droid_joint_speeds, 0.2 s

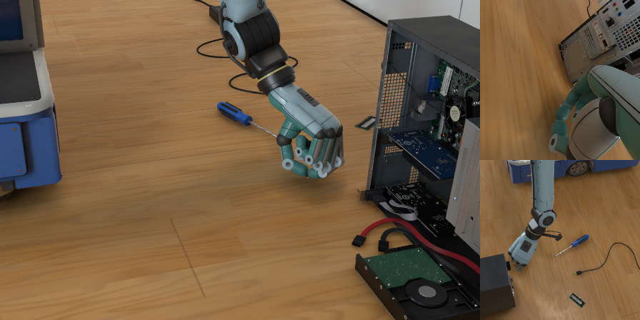R joints -87 100 20 42 77 -31 -48, 387 673 9, 16 -14 -98, 65 76 0, 0, tips 21 45 129, 22 63 130, 8 52 81, -12 49 72, -26 48 65. Camera 1283 236 573, -83 29 -47, 32 95 3

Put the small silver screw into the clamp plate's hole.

[-0.09, 0.12, -0.15, 0.04, 0.03, -0.21, -0.54, 1.00, 0.000, 0.000, 0.000, 0.000, 0.000, 0.000, 0.000, 0.000, 0.000, 0.000, 0.000, 0.000, 0.000, 0.000, 0.000]
